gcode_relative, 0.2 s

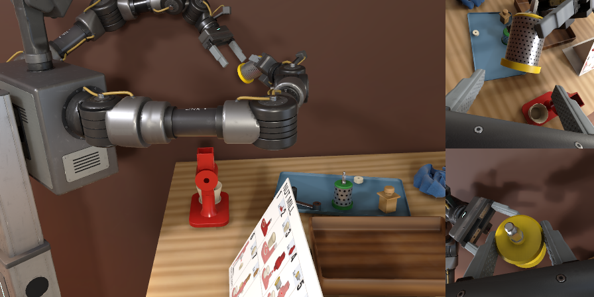R 639 -219 439, 40 92 0, 65 -28 -71, 55. L 619 -122 445, 9 -70 -71, -98 -17 4, 90. Base. Camera -409 -1165 769, 62 67 -40, 72 -69 -4

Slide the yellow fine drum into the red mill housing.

T1 G91 G1 X0.0 Y0.0 Z0.0 A0.0 B0.0 C0.0 S44.8
T2 G91 G1 X1.9 Y-8.6 Z-8.8 A-0.5 B0.1 C0.0 S90.0
